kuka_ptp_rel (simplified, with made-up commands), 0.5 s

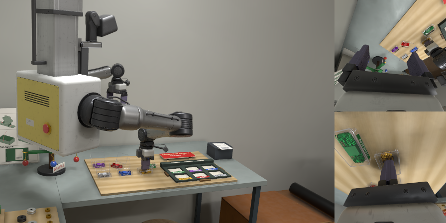R joints 78 15 -108 85 80 -69 -77, 515 -25 803, 0 0 -100, -49 -87 0, 0. L joints 86 43 -72 87 86 -105 44, 586 271 1085, 0 0 -100, 0 -100 0, 94. Torso joints 328. Base. Camera -846 -1172 1493, 78 59 -22, 61 -79 7

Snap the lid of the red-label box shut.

R: PTP_REL {A1 6.37, A2 -2.02, A3 2.51, A4 1.98, A5 5.79, A6 -4.81, A7 -10.05}
L: PTP_REL {A1 -0.05, A2 0.01, A3 -0.02, A4 -0.03, A5 -0.06, A6 0.06, A7 -0.05}
